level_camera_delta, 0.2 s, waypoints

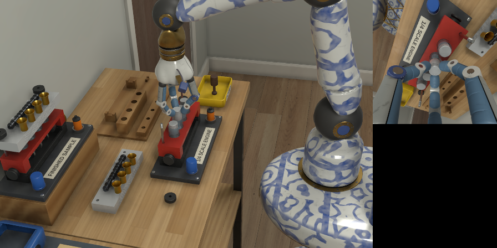R -59 737 1062, 1 100 1, -96 1 26, 17, tips 0 -16 146, 14 9 146, -15 8 146. Base. Camera 872, -3 60 80, 100 5 0

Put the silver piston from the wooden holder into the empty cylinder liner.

R500502500500500500485t500505497i493496496m507497496
